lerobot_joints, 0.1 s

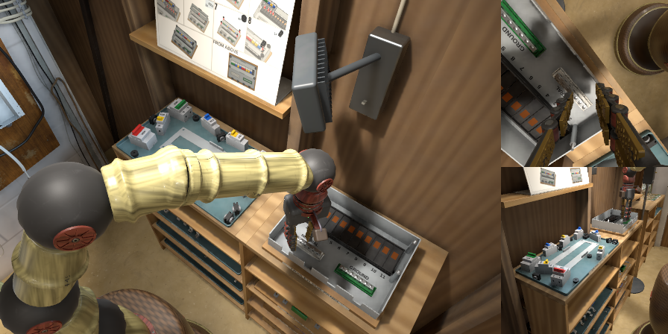R joints 31 -1 23 96 0 62 -80, 467 -258 108, 0 -1 -100, -76 65 -1, 35. Torso joints 12. Base. Camera 65 -386 919, 51 35 -79, 55 -84 -1
{"j1.pos": 30.6, "j2.pos": -1.4, "j3.pos": 23.0, "j4.pos": 95.7, "j5.pos": -0.2, "j6.pos": 62.1, "j7.pos": -79.7, "grip.pos": 27, "t1.pos": 12.1, "forward.pos": 0.0, "left.pos": 0.0, "turn_left.pos": 0.0}

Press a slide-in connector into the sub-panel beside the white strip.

{"j1.pos": 27.0, "j2.pos": -4.5, "j3.pos": 23.3, "j4.pos": 98.6, "j5.pos": 0.3, "j6.pos": 61.9, "j7.pos": -67.5, "grip.pos": 27, "t1.pos": 12.1, "forward.pos": 0.0, "left.pos": 0.1, "turn_left.pos": 0.0}
